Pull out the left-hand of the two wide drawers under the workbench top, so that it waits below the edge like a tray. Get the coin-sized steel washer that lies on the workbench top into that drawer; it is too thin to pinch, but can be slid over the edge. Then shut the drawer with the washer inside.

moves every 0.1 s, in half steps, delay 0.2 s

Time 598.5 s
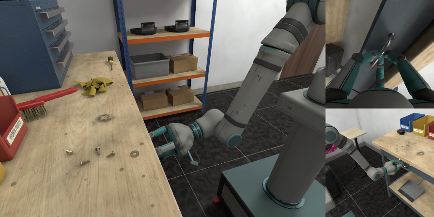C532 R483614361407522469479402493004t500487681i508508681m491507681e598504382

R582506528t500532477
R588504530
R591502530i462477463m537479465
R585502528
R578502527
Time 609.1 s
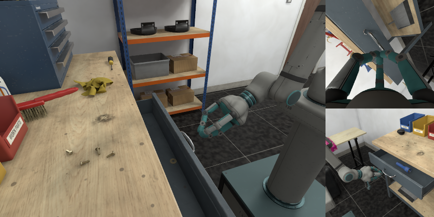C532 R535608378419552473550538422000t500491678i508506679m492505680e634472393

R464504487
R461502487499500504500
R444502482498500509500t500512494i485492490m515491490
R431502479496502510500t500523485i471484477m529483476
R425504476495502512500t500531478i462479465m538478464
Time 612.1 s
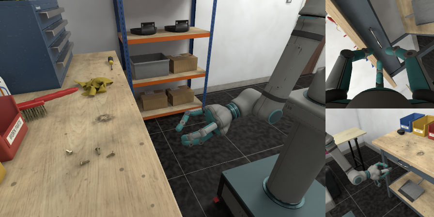C532 R518606373410531470542547422040t500470679i526515679m475515679e620484388

hold
hold
hold
hold
hold
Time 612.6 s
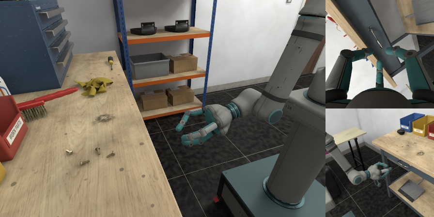C532 R518606373410531470542547422040t500470679i526515679m475515679e620484388

hold
hold
hold
hold
hold
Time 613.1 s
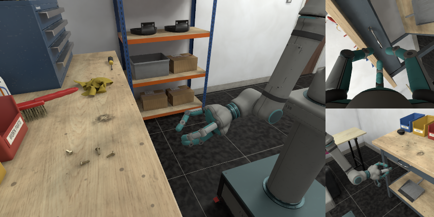C532 R518606373410531470542547422040t500470679i526515679m475515679e620484388

hold
hold
hold
hold
hold
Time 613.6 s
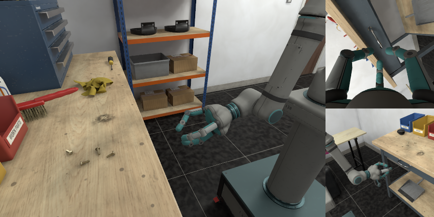C532 R518606373410531470542547422040t500470679i526515679m475515679e620484388

done
